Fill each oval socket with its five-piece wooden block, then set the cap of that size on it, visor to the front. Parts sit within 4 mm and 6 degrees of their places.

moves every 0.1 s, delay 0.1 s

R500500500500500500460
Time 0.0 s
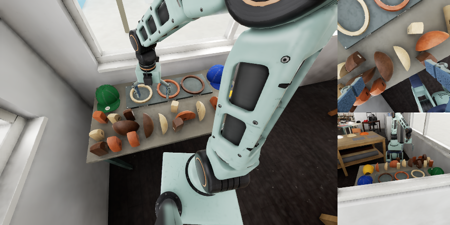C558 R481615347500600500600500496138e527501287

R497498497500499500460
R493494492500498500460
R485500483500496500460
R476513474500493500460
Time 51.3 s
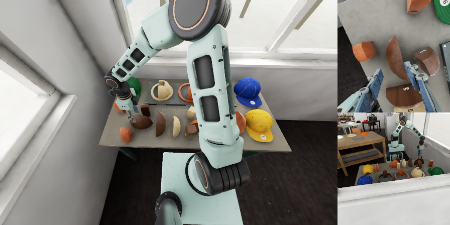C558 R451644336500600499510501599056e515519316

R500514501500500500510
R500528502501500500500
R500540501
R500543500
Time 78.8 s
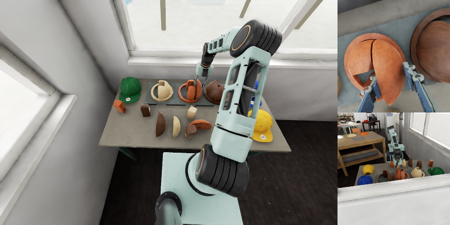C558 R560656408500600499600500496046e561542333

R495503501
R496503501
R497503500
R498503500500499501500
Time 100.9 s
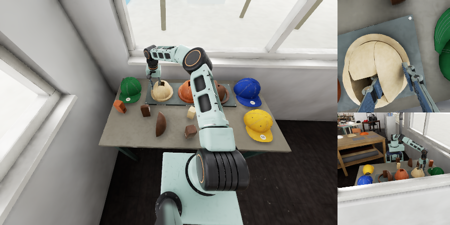C558 R476662412500600500400500503043e529567347

hold
hold
hold
R500495499
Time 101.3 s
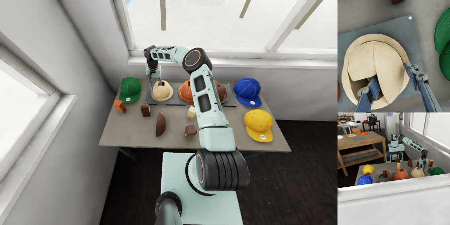C558 R476663412500600500400500503056e529568347

R500483500
R499469500
R498456499501501500500e503479495
R495454496500504500500
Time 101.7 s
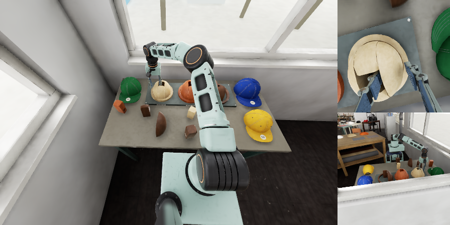C558 R476656412500600500400500503056e529564346

R489465492500510500500
R477480485500519500500
R464492475499530499500
R454499468499538500500
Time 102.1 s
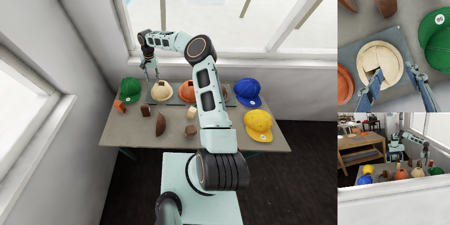C558 R470641408500600501402500519056e528555343

R449502464500543500500
R448503464500545500500
R448503464500545500500e466496489
R447503463500545500500e465498487
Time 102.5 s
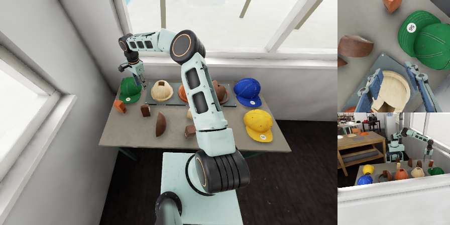C558 R449641394501600500431501572056e514550339

R448503463500545501500e463499485
R447503463500545501500e461502483
R450504465500543500500
R457507470500537500500
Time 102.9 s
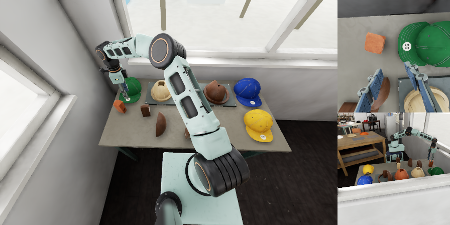C558 R427642378501600500490500600056e498550333

R471511480500526501500
R484512489500515501500
R494507496
hold
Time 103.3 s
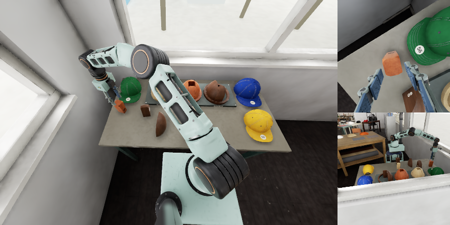C558 R413646368501600500531500595056e487553327

R500500500500500500500
hold
hold
R501505501500500501505
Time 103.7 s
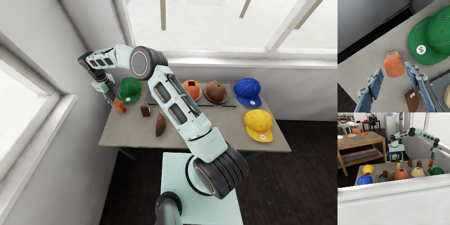C558 R412647368501600500532500595056e486554327

R502510501
R502513501
R501511500500499500500
R501506500
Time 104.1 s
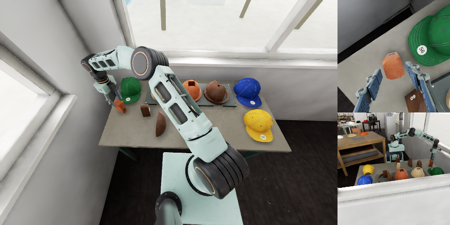C558 R413650368500600500532500595061e486555328

R500502500
hold
hold
R500500500500500500470
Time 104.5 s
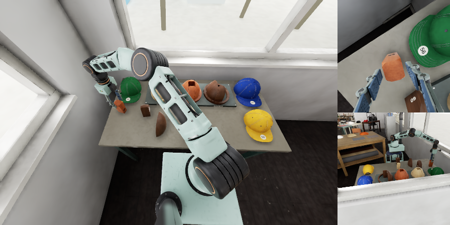C558 R413652368500600500531500595061e486556328

hold
hold
hold
hold
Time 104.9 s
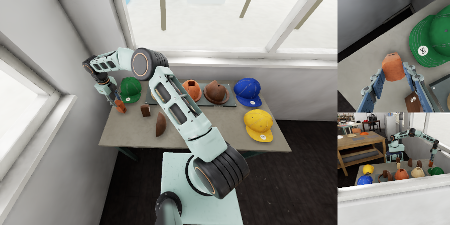C558 R413652368500600500531500595046e486556328

hold
R500499500
R500491500
R501482500
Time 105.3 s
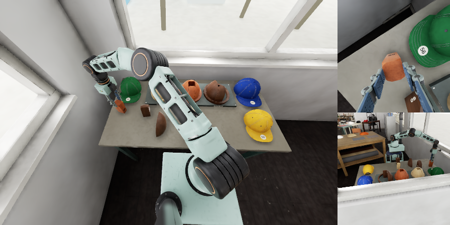C558 R413652368500600500531500595045e486556328

R504471501
R509464503
R522465507500499500500
R535471511500498500500
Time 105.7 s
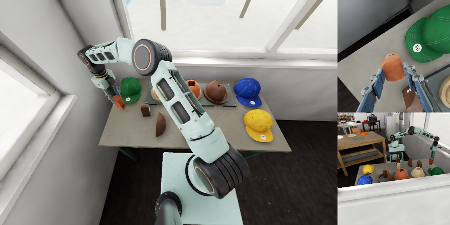C558 R416639369500600500531500595045e489549327

R546474515499497500500e540474506
R551476517499497500500
R554478518499497500500
R555479517500496500500
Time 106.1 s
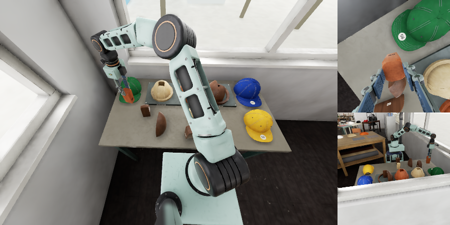C558 R436628375499600500527500596045e505538328

R556483518500496499500
R557487518500497499500
R557490518499497499500
R557490518500496499500e535492498
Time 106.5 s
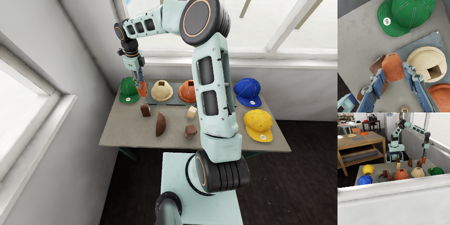C558 R460622383499600500522500598045e522529327

R557490519500496500500
R557491519500497500500
R558492519500497499500
R558493518500496499500
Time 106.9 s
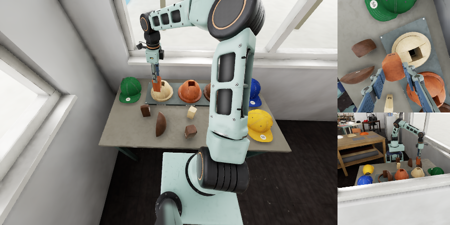C558 R485618391499600500516500599045e537525325

R557494518500496500500
R557495518500497500500
R558495519500497499500
R558496519500497499500
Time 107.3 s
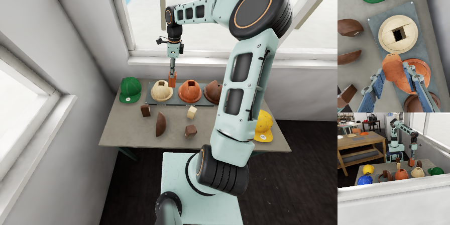C558 R510615399499600500511500599045e549524323

R557496518500497499500e524509502
R557496518500496499500
R549499515500497500500
R539504512500498500500
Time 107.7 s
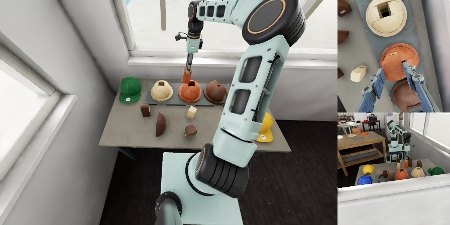C558 R535613406499600499505501600045e559528324

R526511508
R514515505501499499500
R505510502
hold
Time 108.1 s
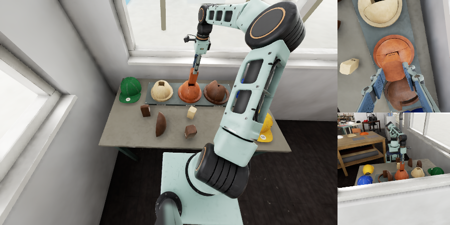C558 R545618409500600500503500600045e564532325

hold
hold
R499505501
R499510500
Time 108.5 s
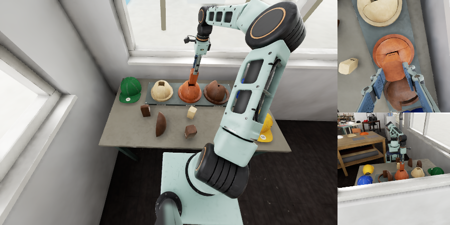C558 R545619409500600500503500600045e564532325

R499515500
R500518500
R500526500
R500534499
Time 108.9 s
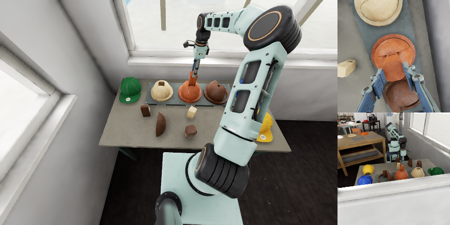C558 R545626410500600500503500600045e564534327

R500535500
R500531500
R500524500
R500516500e504509504
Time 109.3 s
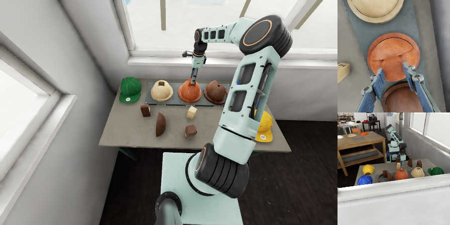C558 R545641409500600500503500600045e565539330

R500512499
R500510499
R500506500
hold
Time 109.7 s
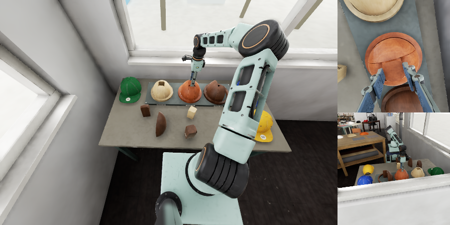C558 R545645409500600500503500600045e566542331

hold
R500500500
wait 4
R500500500500500500513
hold
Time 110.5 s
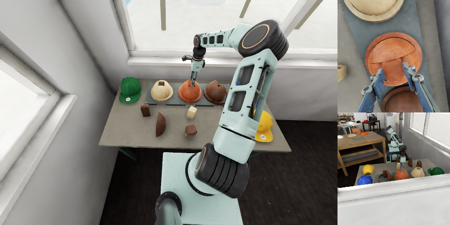C558 R545645409500600500503500600045e566542331

hold
hold
hold
hold
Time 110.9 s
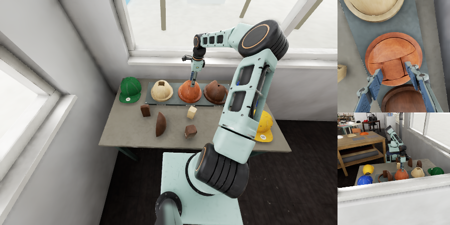C558 R545645409500600500503500600058e566542331

R500495499
R500486496500501500500
R499482486500504500500
R498486473500507500500
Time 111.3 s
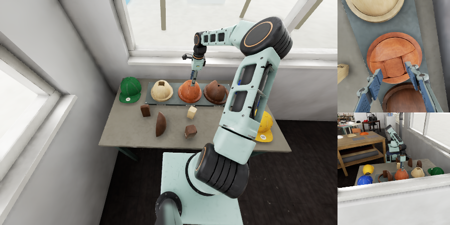C558 R545641408500600500505500600058e566540330

R498494459500511500500
R497501446500515500500
R497505438499517500500
R497507435499517501500
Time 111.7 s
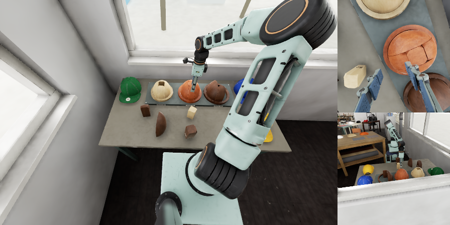C558 R543640388500600501523499597058e567527319

R497509436499517501500e494472467
R497510439499516500500e492477471
R497512450498513500500e491484479
R497515465498509500500e494493491
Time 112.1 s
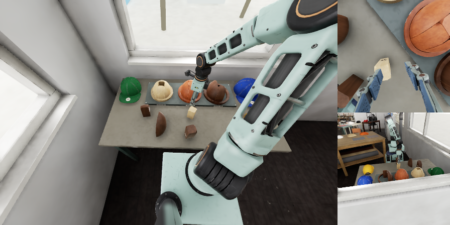C558 R542644362500600501546499589058e563513304

R498513482499505500500e498499500
R499507494e500500502
Re501501502
hold
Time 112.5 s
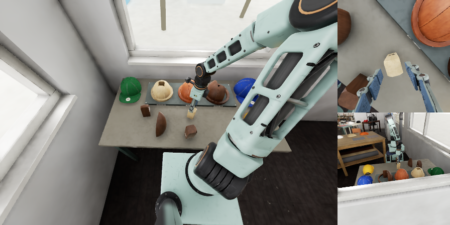C558 R542648355500600500552500586058e561511301

hold
R501506500499499501500
R501512499
R501514500499500500500
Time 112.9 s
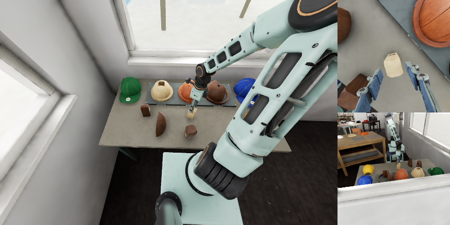C558 R542650355500600499551501586058e562512302

R500511500
R500507500
hold
hold
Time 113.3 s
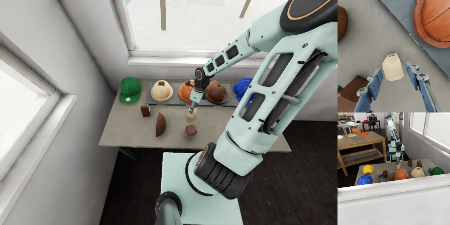C558 R542654355500600499551501586058e563515306

hold
R500499500500500500469
hold
R500500500
hold
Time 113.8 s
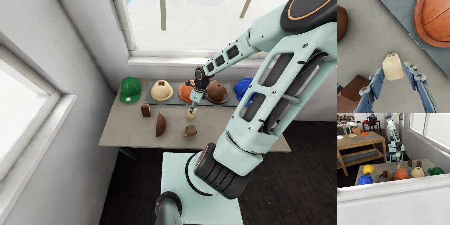C558 R542654355500600499551501586046e563515306

hold
hold
R500495500
R500486500
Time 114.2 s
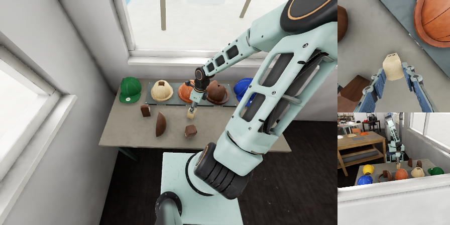C558 R542654355500600499551501586041e563515306

R498475502500499500500
R494466506500498500500
R487465514500496500500
R475470525500494500500
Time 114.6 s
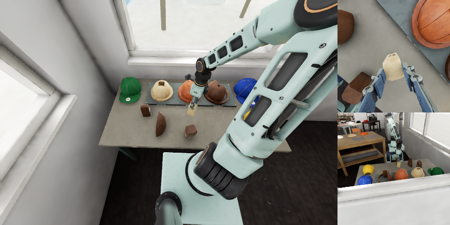C558 R540642356500600499549501587041e561510300

R466475535500491500500
R460477541500489500500
R457477543500489500500
R457478543501489500500
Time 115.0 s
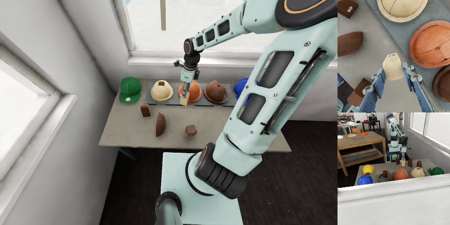C558 R525631372500600498537502593041e557512305

R457478543501489501500
R457478543501489501500
R457480544501489500500
R457483545502488500500
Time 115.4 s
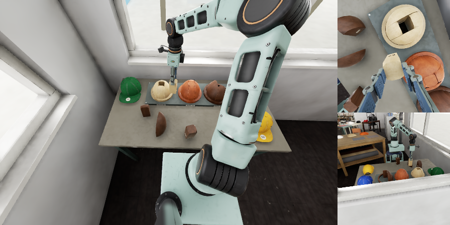C558 R507621390500600498521502598041e550521319

R459489543502489501500
R464495538501491501500
R473504529501493500500
R483512518502496500500
